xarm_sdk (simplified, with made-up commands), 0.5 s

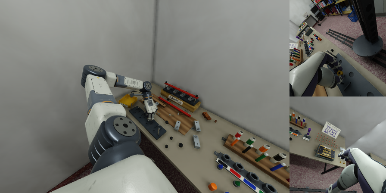R 340 -497 433, 0 0 -100, 100 0 0, 96, tips 15 -12 123, 21 106 124, 4 106 125, -13 107 122, -28 104 102. L 299 504 77, 0 0 -100, 0 100 0, 9, tips 15 -35 125, 24 -59 125, 6 -58 125, -10 -41 57, -21 -41 52. Base. Head 67 36. Camera 83 80 611, 32 74 -59, 92 -40 0
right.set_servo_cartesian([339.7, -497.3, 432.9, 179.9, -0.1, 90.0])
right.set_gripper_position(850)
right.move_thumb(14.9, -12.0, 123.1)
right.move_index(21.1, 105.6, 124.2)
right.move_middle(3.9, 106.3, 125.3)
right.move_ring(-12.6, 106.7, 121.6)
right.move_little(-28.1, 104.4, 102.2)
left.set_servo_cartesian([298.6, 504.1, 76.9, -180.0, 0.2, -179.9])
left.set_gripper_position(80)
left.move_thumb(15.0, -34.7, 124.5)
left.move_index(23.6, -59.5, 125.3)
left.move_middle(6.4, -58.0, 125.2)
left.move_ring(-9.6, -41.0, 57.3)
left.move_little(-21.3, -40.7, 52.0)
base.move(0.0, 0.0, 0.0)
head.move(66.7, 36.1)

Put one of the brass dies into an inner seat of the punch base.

right.set_servo_cartesian([340.8, -496.9, 432.8, 180.0, 0.0, 90.0])
left.set_servo_cartesian([282.1, 502.9, 35.1, -179.8, 0.0, -183.6])
left.set_gripper_position(0)
left.move_thumb(16.2, -49.3, 120.0)
left.move_index(22.7, -51.6, 122.6)
left.move_middle(6.0, -51.2, 122.3)
left.move_ring(-10.4, -41.7, 56.8)
left.move_little(-21.5, -42.2, 50.6)
base.move(0.0, -0.1, 0.0)
head.move(66.6, 36.1)
